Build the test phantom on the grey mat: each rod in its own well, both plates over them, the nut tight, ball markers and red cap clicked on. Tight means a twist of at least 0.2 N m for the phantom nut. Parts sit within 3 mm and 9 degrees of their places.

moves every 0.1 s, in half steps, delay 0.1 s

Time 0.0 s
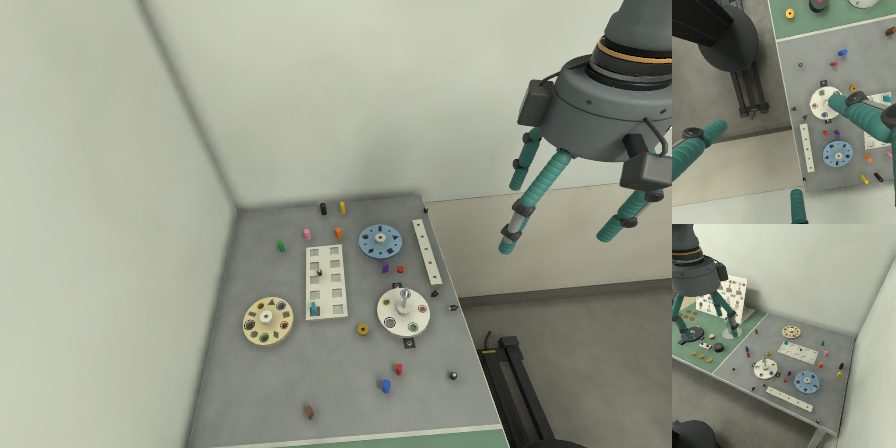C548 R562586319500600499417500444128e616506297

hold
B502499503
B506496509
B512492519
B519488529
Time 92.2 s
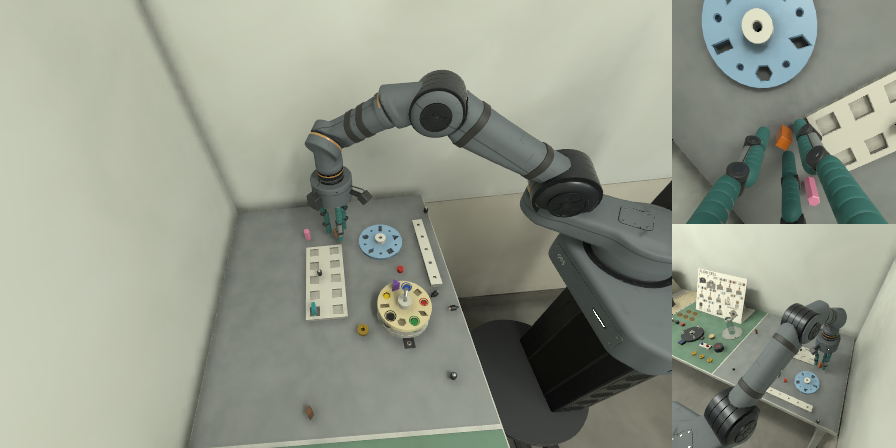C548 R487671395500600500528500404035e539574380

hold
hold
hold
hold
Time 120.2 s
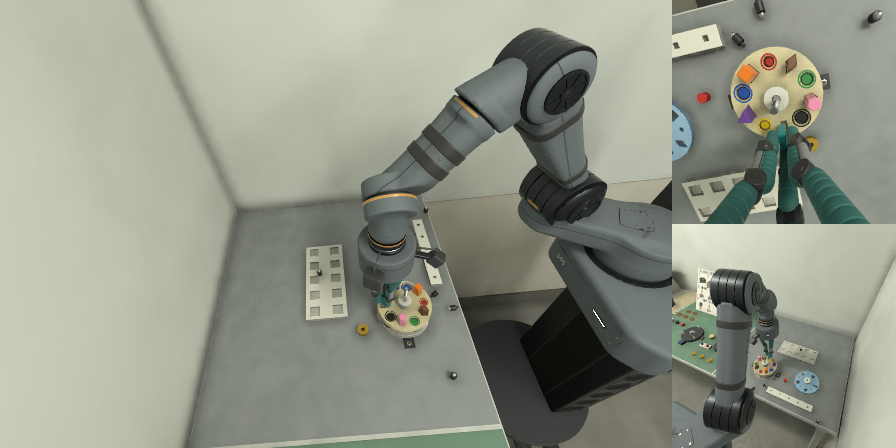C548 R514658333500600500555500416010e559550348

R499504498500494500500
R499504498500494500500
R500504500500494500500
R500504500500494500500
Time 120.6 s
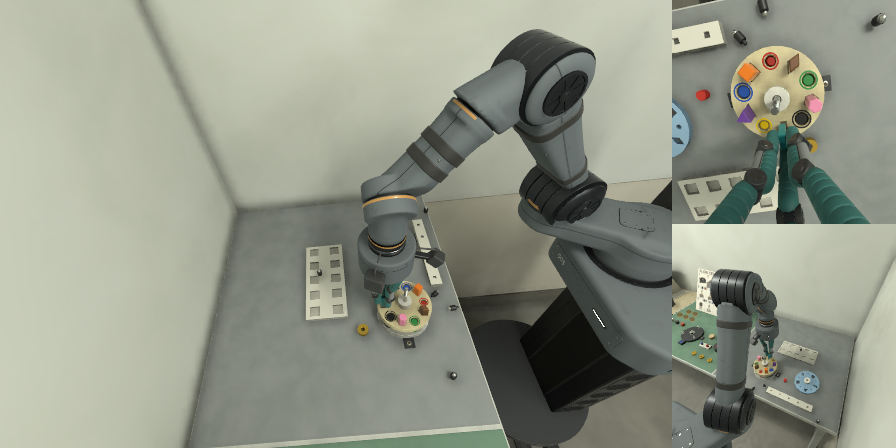C548 R513658333500600500559500419010e559550347

R500506500
R500508500
R500514500
R500516500
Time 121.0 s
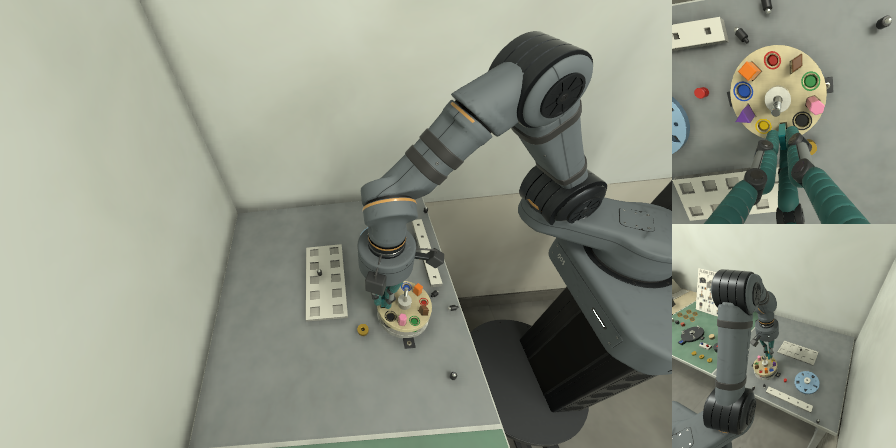C548 R513660333500600500560500420010e558551347

R500510500
hold
hold
R500500500500500500510
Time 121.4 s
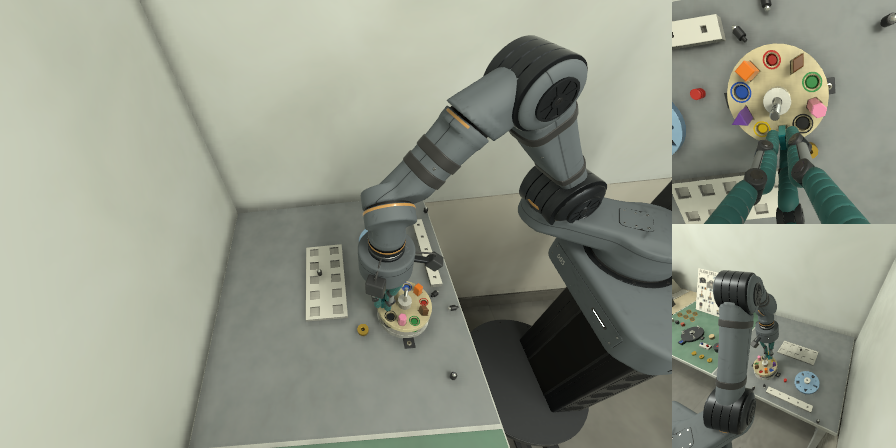C548 R514662333500600500560500420010e557551347

R500500500500500500509
hold
R500500500
R500498500
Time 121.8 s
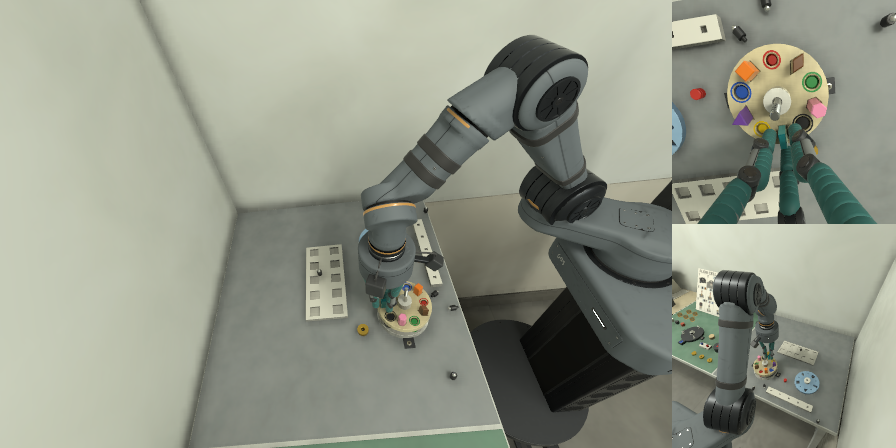C548 R514662333500600500560500420020e557551347

R500484500
R499468504500500500528
R493468527500506500500
R488480553500512500500
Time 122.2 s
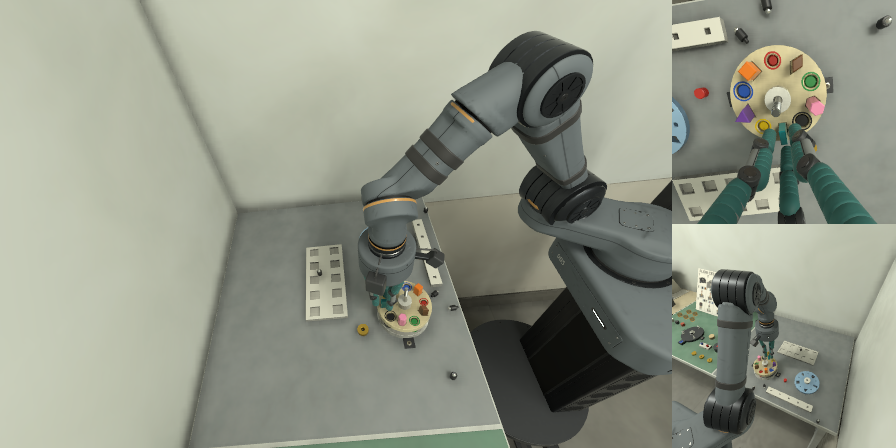C548 R513657334500600500560500420023e559549349

R487494583500518500500
R488500603500522500500
R497504611500524500500
R503510612500524500500
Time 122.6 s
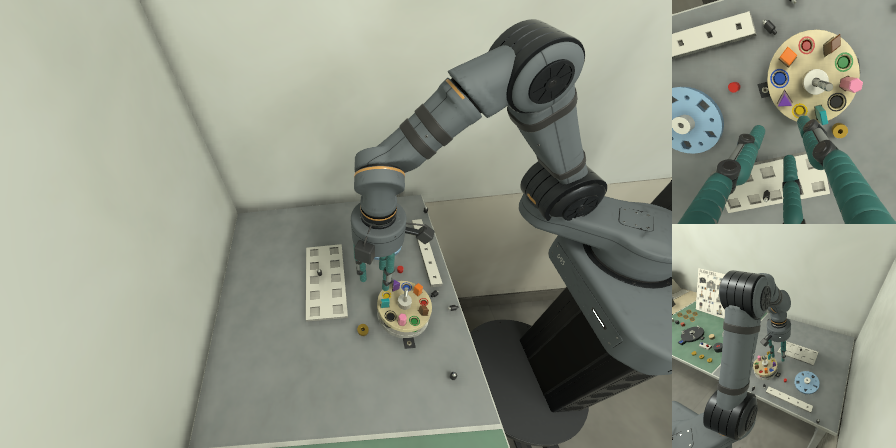C548 R511656352500600500548500412048e559550359

R512514611500526500500
R517518608502524499500
R523524602502522501500
R528530590502522501500
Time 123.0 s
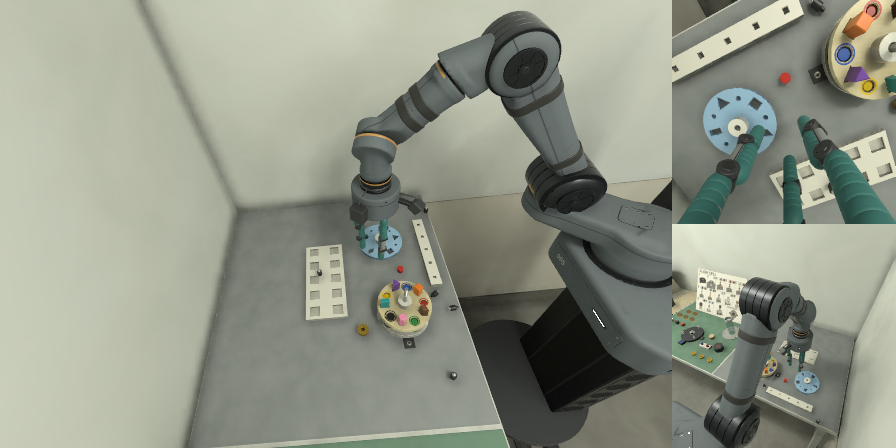C548 R513659376500600500532500405048e560551372

R524532562500518500500
R514532533500512500500
R505520511
R501506502
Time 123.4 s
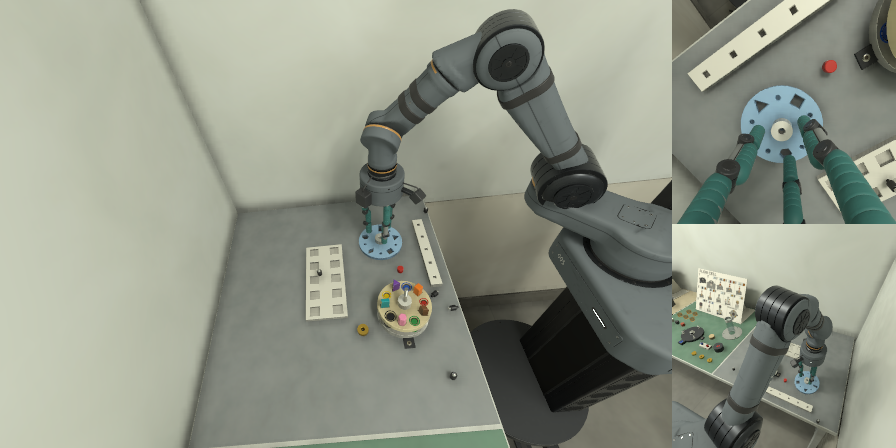C548 R517666387500600499520499402048e560553378

hold
hold
R500516500
R498530501
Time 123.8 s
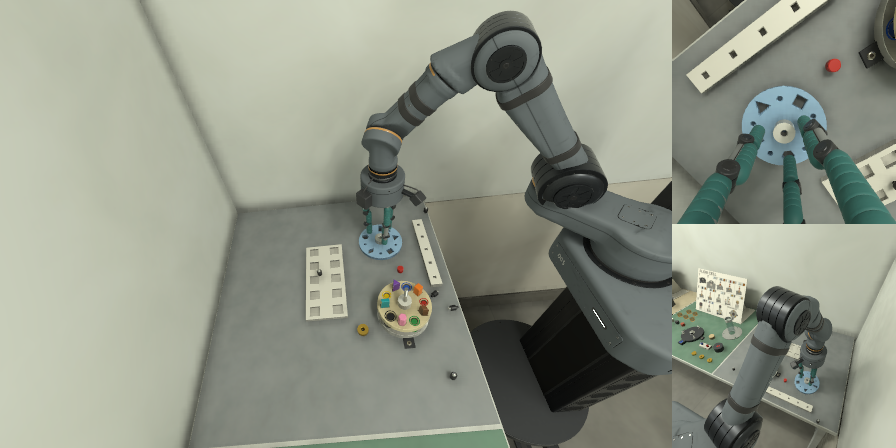C548 R517667388500600500520500402048e559554378

R498532501
R500524500
R502512499
hold
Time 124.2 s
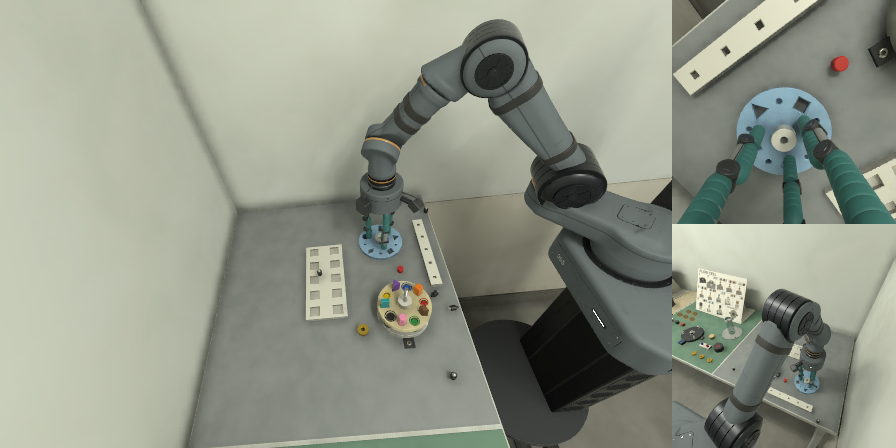C548 R517673388500600500520500402048e557556379

R500500500
R500500500500500500474
hold
hold
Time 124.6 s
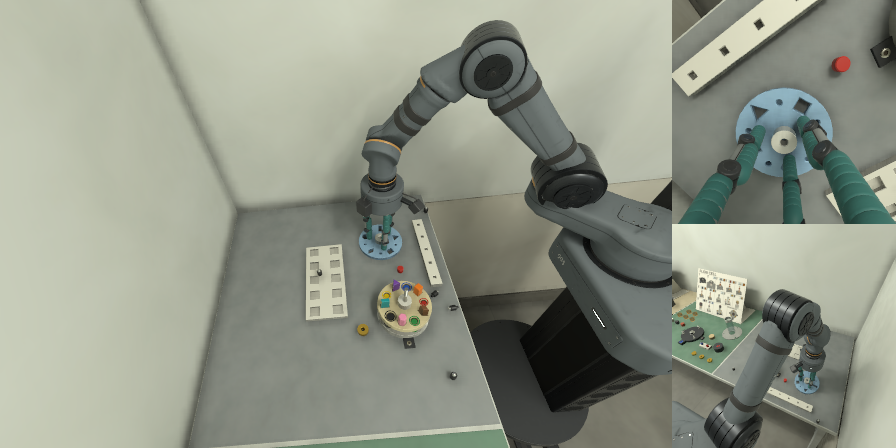C548 R517673388500600500520500402040e557556379

hold
hold
hold
hold
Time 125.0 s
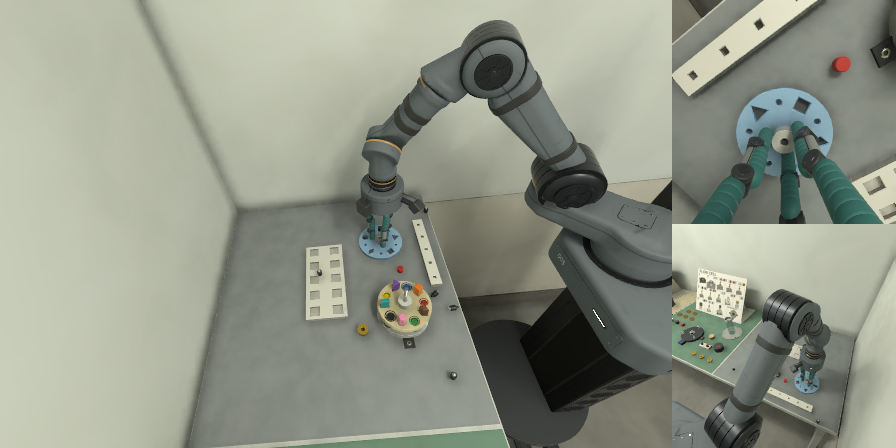C548 R517673388500600500520500402028e557556379

hold
R500498500500500500490
R500486500500494500500
R499470498500486500500
R502456491500474500500e527482494
R503450482500466500500e530480489
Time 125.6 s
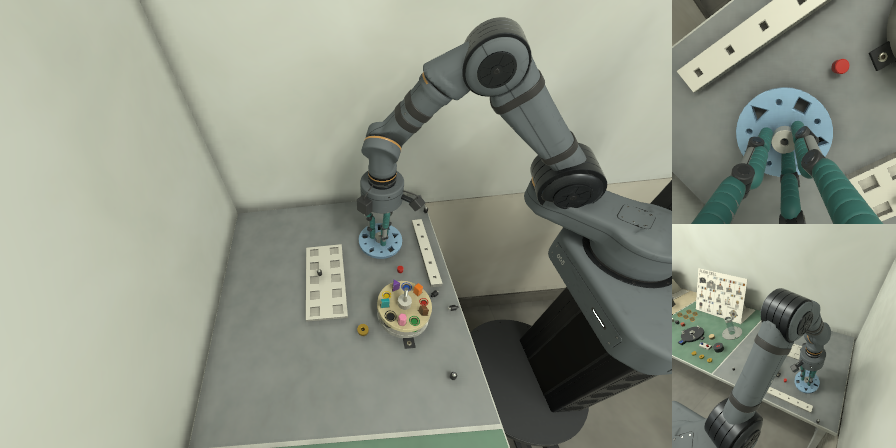C548 R517669387500600500527500404028e560554378

R503450476500462500500e528478483
R503454468500462500500e525480480
R504456463500462500500
R505460461499462498500
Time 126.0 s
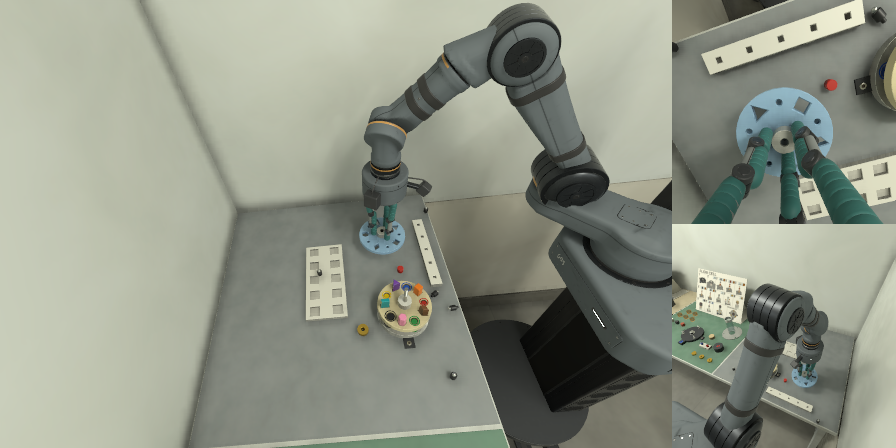C548 R518658381499600500553501415028e566549374

R507462458499462498500
R506466455500460500500
R506468455500460500500
R507470454499462498500
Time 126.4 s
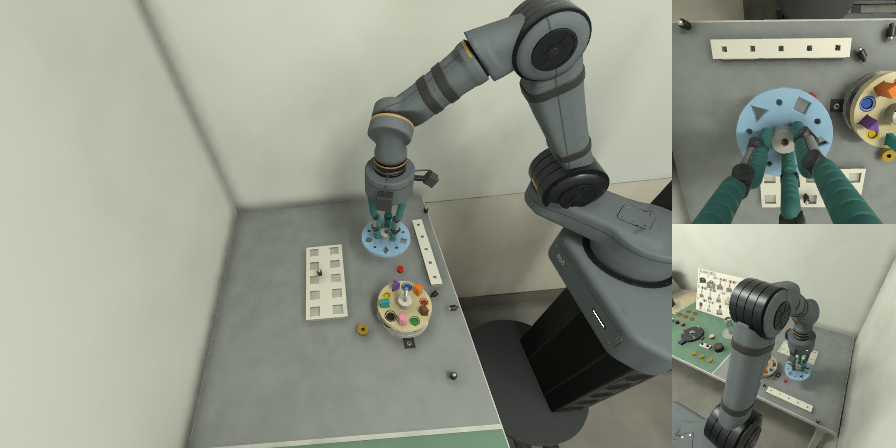C548 R519650372499600500576501435028e571546369

R505470453499462498500
R504472451500462500500
R506476450500462500500
R508478450500462500500
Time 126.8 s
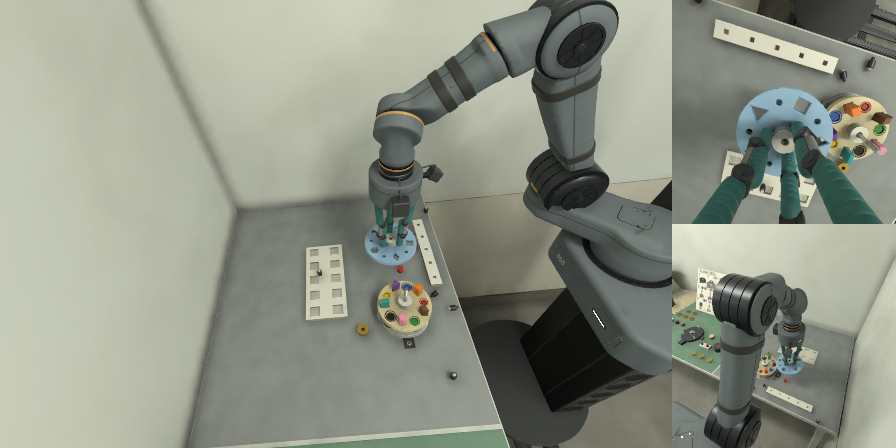C548 R521644362500600500591500459028e574544364

R508478450500462500500
R508480448499462498500
R507482446499462498500
R507486446500462500500
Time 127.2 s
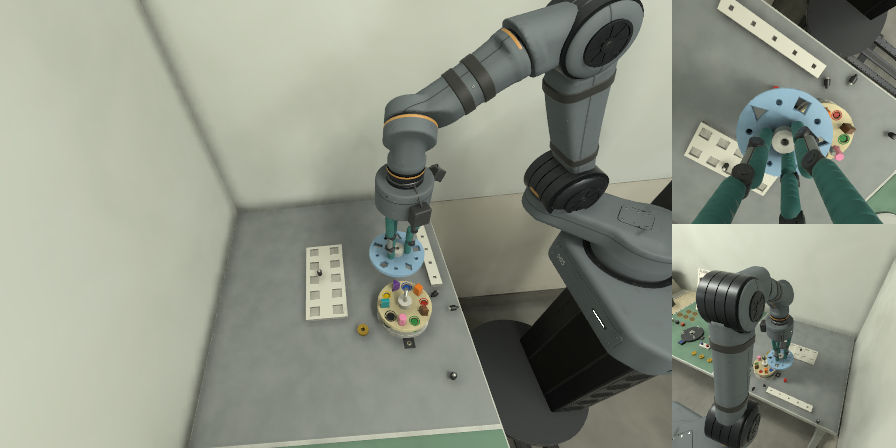C548 R523640351500600500599500487028e576543360

R507490446500462500500
R509494445500462500500
R508504448500462500500
R506514455499466498500
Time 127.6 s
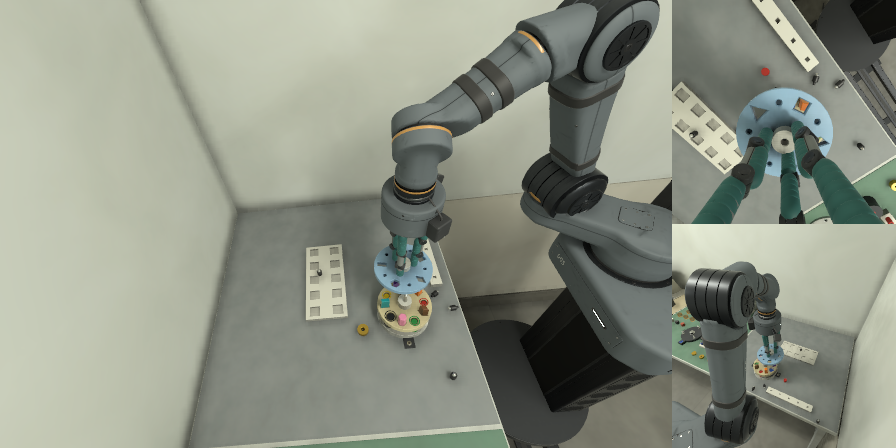C548 R525638339500600500599500515028e577542355

R504518470498474499500
R502518485498482501500
R501512498500490500500
hold
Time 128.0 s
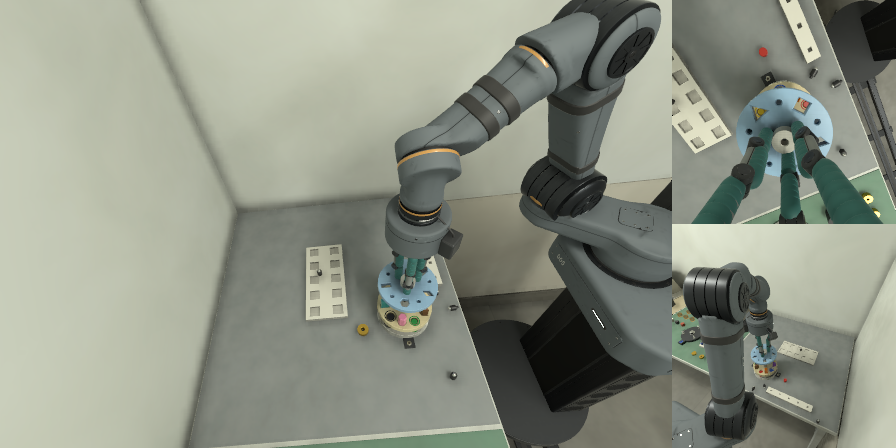C548 R525642334500600500595500533028e575543353

hold
hold
R500504500501500502500
R500508500
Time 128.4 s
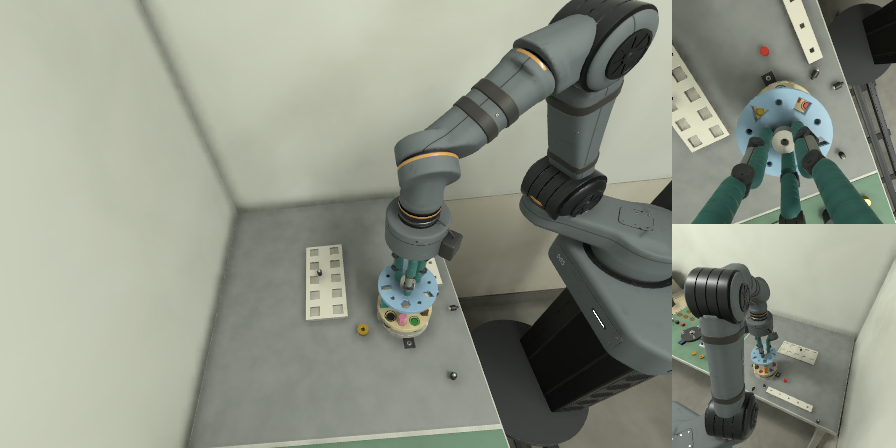C548 R525642334500600500594500533028e575543353

R500510500
R500510500
R500510500
R500510500
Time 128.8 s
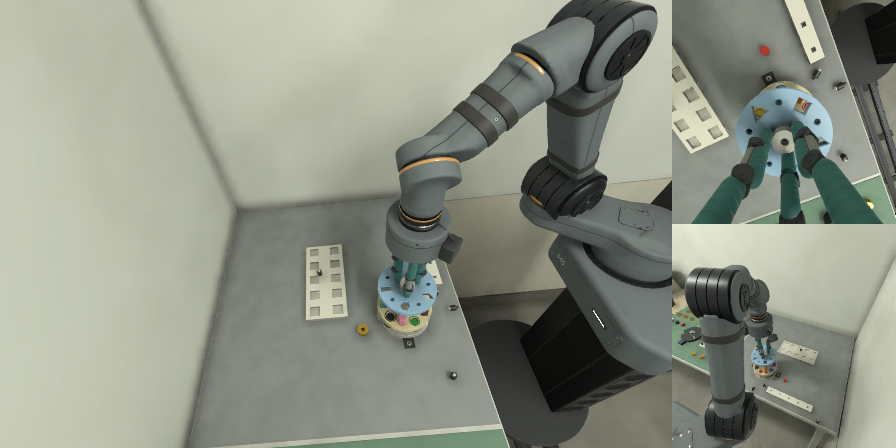C548 R525645334500600500594500534028e574543353

hold
R501502502
hold
hold
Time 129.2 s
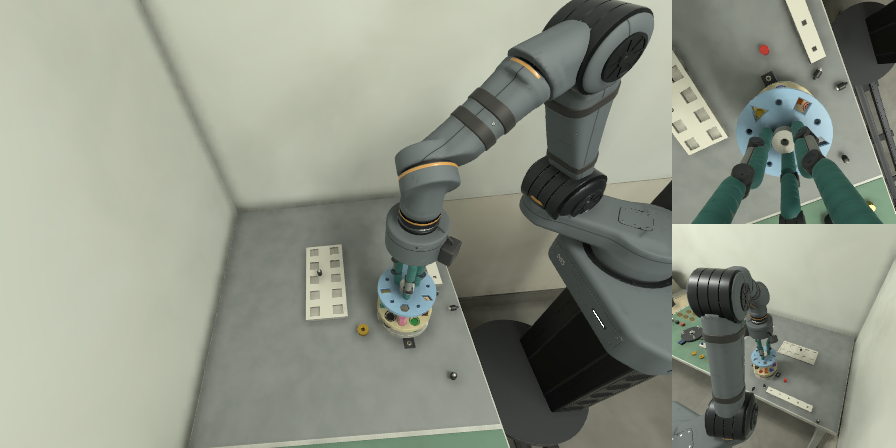C548 R525646334500600500594500533028e574543353

R500506500
R500514500
R500518500
R500516500
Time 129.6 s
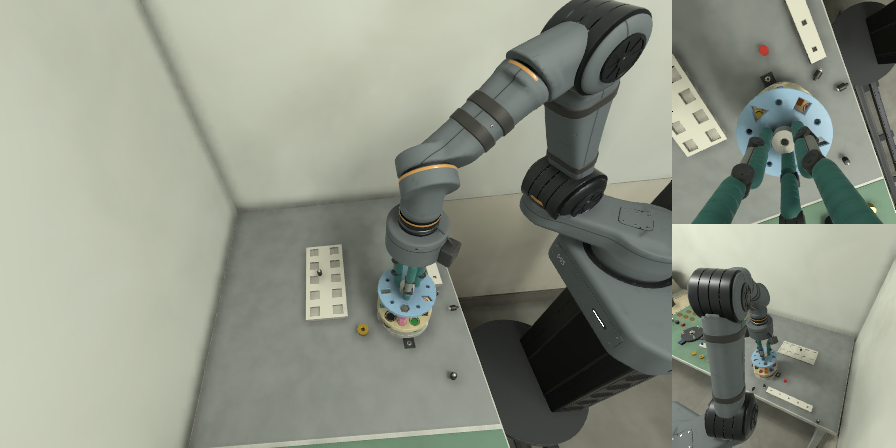C548 R525648334500600501594500533028e572544352

R500516500
R502516499
R499516498
R499516498
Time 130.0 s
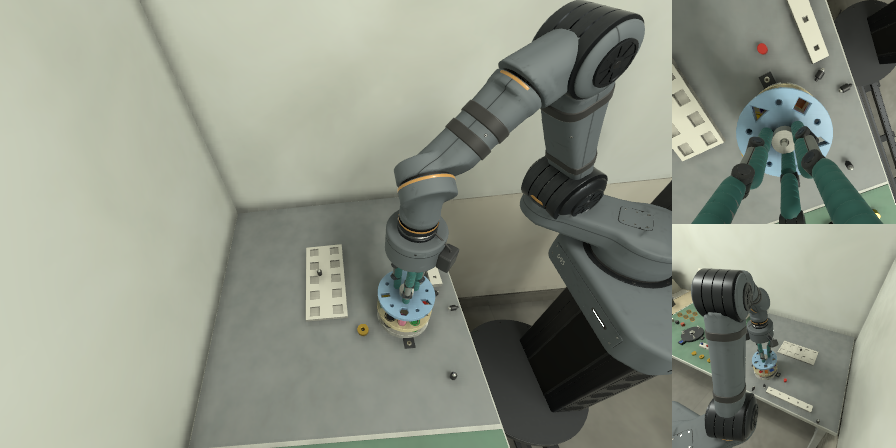C548 R525652334500600501594500533028e571545352

R500514500
R501512502
R500512500
R502514499
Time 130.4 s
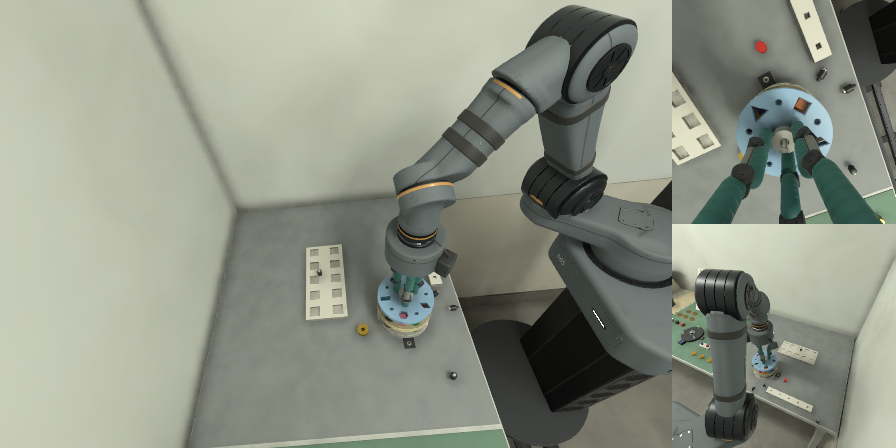C548 R525655334500600501594500533028e569546351

hold
R500502500
hold
hold
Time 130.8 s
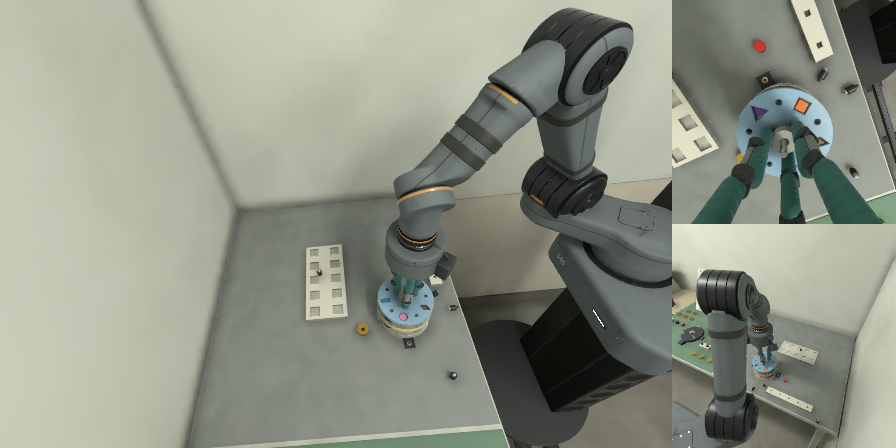C548 R525656334499600500594500533028e569546351

R500502500500502500510
R500502500500502500509
R500500500
hold
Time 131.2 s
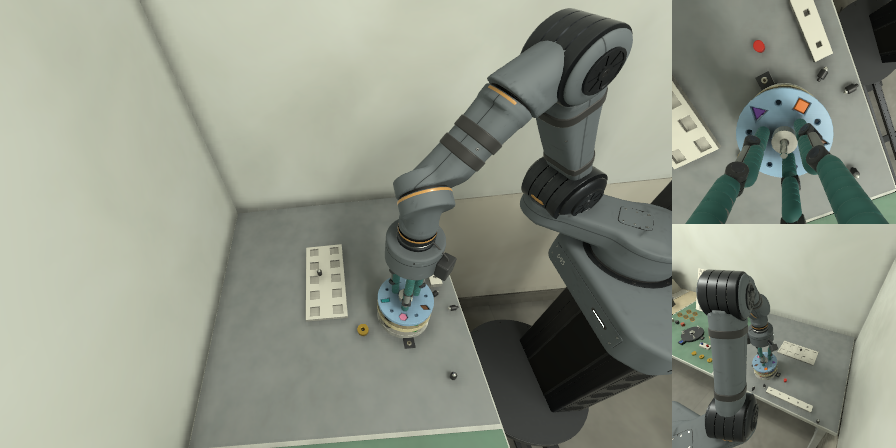C548 R525656334500600500595500533037e569546351

R498492501
R499480502500498500500
R490474515500494500503
R473478535500492500500
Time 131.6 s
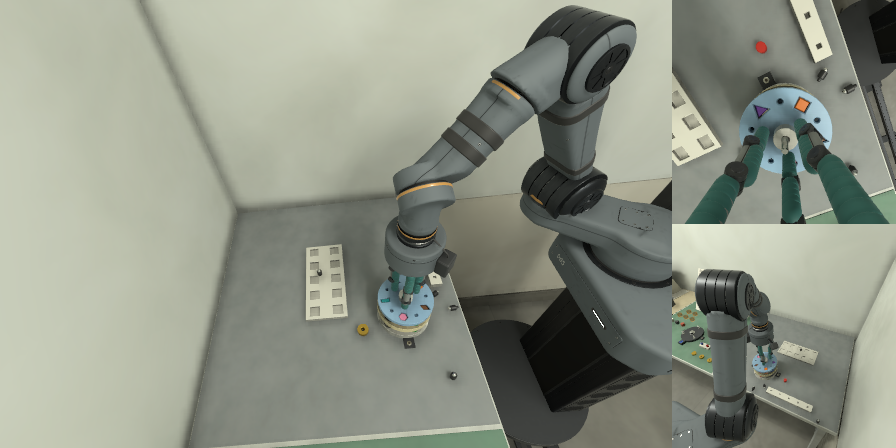C548 R524653335499600500594500535037e570545352

R449486548500488500500
R427494548500484500500
R419500528500482500500
R422508496502484499500
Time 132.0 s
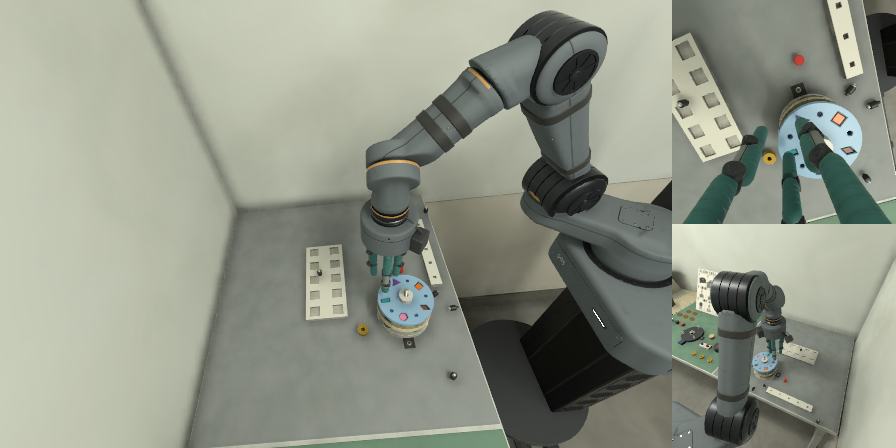C548 R511651344500600499590500545040e561549355

R434518461502484501500
R452530429501482502500
R472546419501482502500
R488562429501482502500
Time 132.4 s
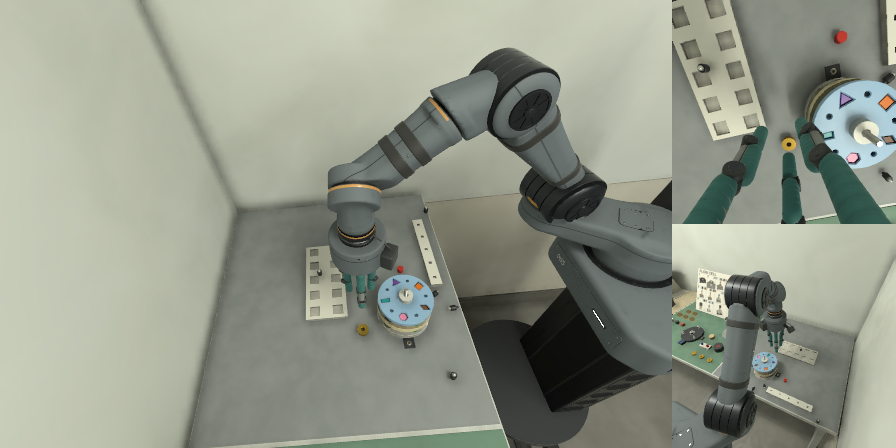C548 R500657332501600500583499555040e550557346

R498564449499484502500
R502554472499488502500
R504534491
R503516497498498501500
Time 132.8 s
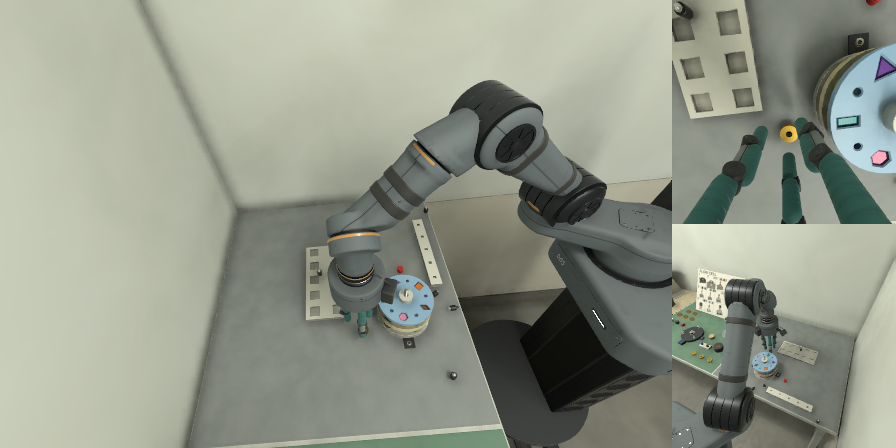C548 R500668325500600500578500562040e546562341

hold
hold
hold
hold
R505514494
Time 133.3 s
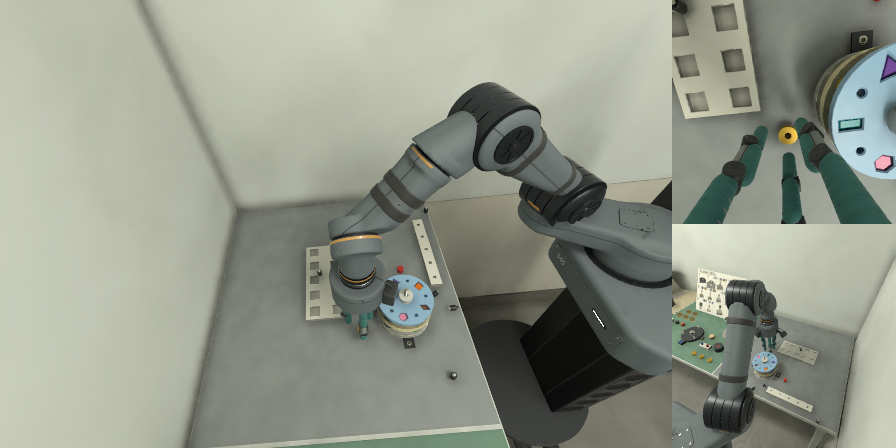C548 R500669325500600500578500563040e546562341

R508528491
R506532492
R501526498e494516500
R500514500e499512504
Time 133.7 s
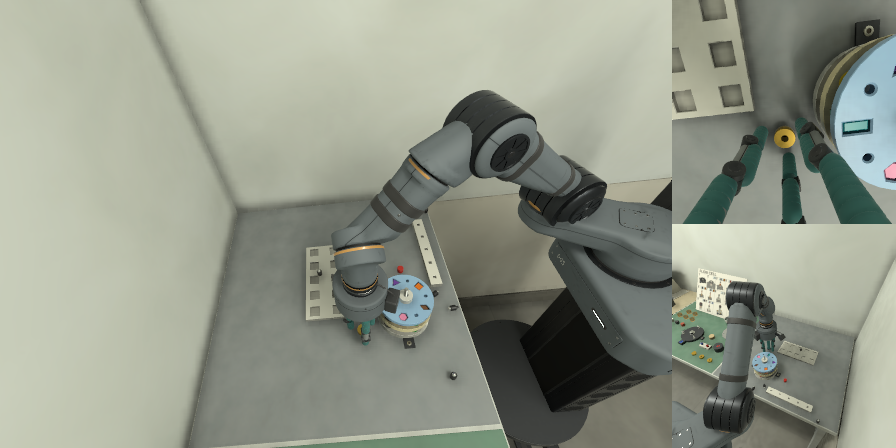C548 R501675323500600500578500563040e544565340

R501504502
hold
R500500500500500500478
hold
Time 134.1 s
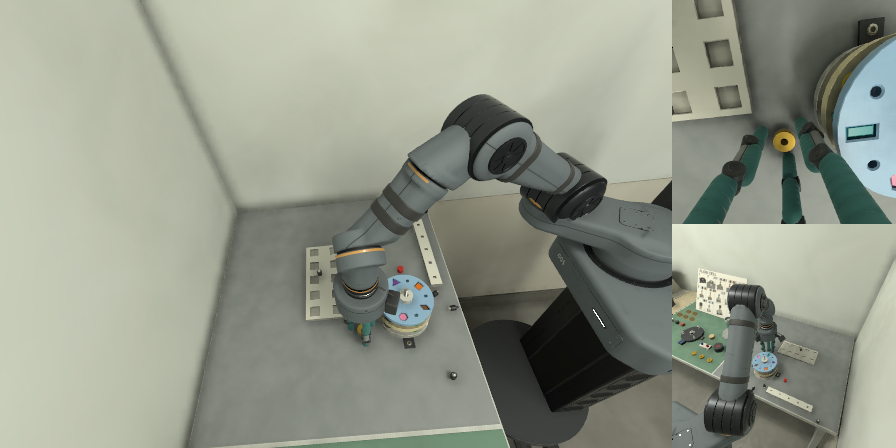C548 R501675324500600500578500563040e544565340

R500500500
hold
hold
hold
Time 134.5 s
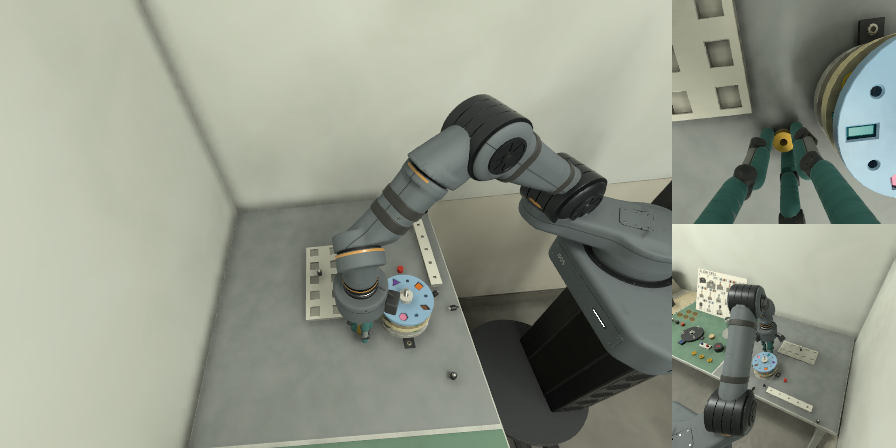C548 R501675324500600500578500563024e544565340

hold
hold
R500496500500498500492
R500476500500494500500
R500452500500486500500
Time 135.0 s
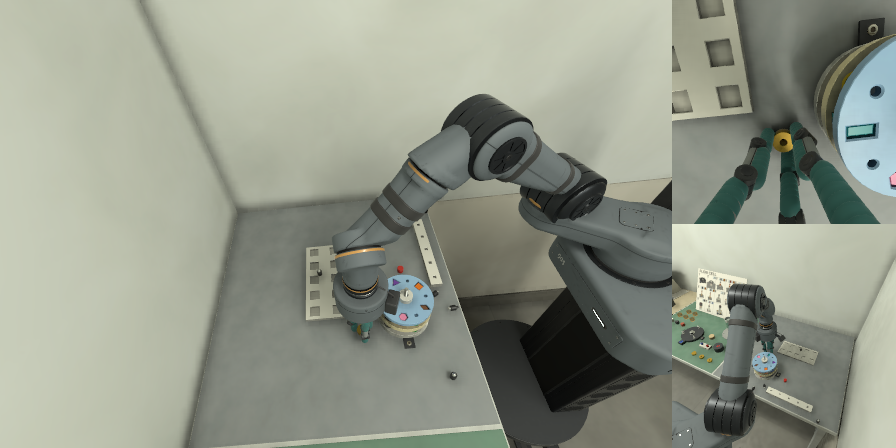C548 R501673324500600500577500564024e545564341

R502426501500476500500
R507408502502468499500
R514400506502462499500
R528404511501462498500
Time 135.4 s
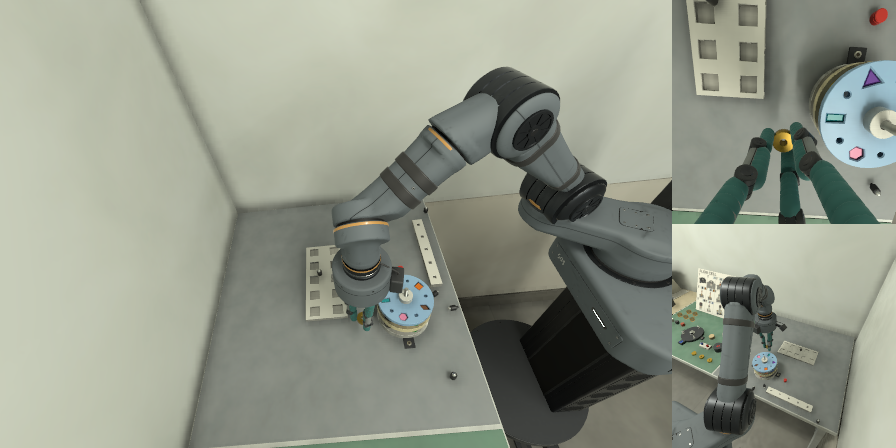C548 R503655324499600500560501580024e553555343

R550424521501462498500
R571444529501462498500
R583468534499464498500
R582488532499466498500
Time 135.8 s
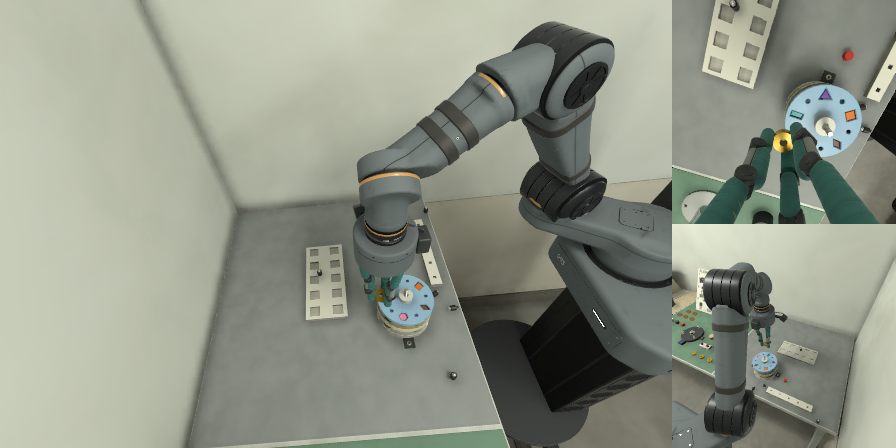C548 R516642330499600500537501593024e567546350

R562508526501474498500
R537516514501482498500
R516514506
hold
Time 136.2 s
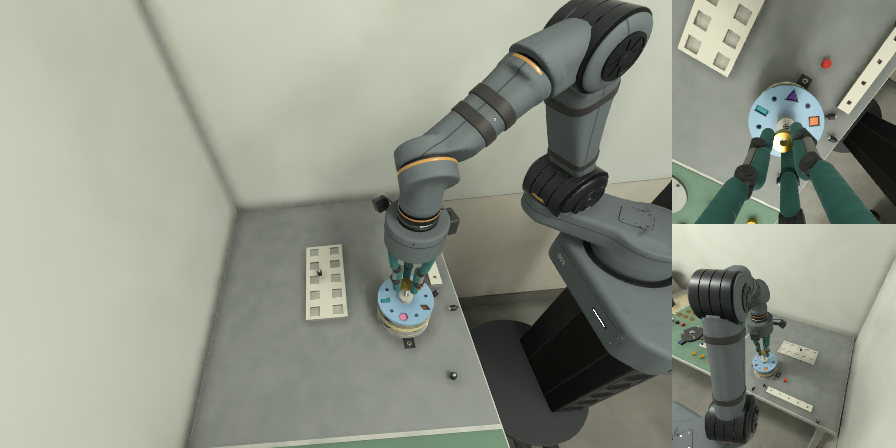C548 R525644334500600500523500597024e574544353

R502500501
hold
R500500500
R500506500
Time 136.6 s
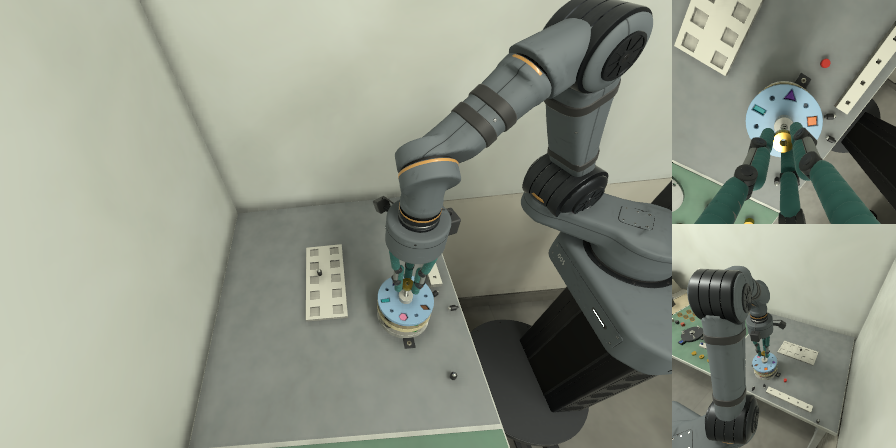C548 R525645334500600500523500597024e574544354

R500512500
R500514500
R500512500
R500516500
